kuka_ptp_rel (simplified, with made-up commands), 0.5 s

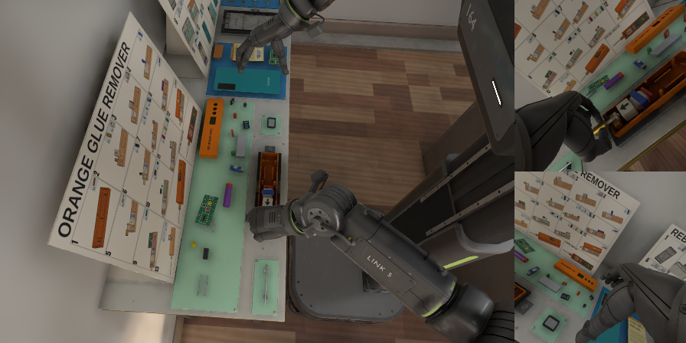R joints -10 61 -27 130 19 -52 61, 376 -227 144, 0 21 -98, 100 0 0, 81, tips 13 -10 103, 18 89 104, 3 90 105, -11 90 102, -24 88 86. L joints -12 19 -37 109 -18 -59 49, 350 87 18, 0 -5 -100, -100 0 0, 3, tips 15 -27 90, 16 -48 91, 6 -38 53, -9 -36 47, -18 -35 43. Torso joints 921. Base. Camera 369 298 687, 1 -45 -89, -100 -6 2

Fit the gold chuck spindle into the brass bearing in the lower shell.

R: PTP_REL {A1 0.05, A2 -0.03, A3 -0.03, A4 -0.04, A5 0.02, A6 -0.01, A7 -0.03}
L: PTP_REL {A1 5.82, A2 -1.11, A3 1.19, A4 -1.74, A5 14.10, A6 -11.32, A7 -6.84}
L: GRIP(0.2)
